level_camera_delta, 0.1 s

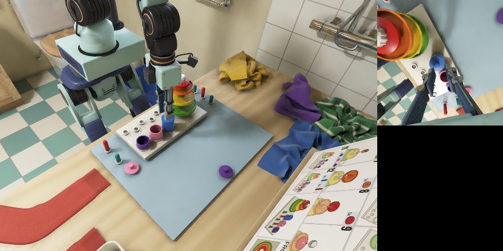R -51 508 528, 0 100 0, 53 0 -85, 26. Base. Camera 634, 3 74 68, 100 -4 0

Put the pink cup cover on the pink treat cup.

R474491461500500500500 B500500500
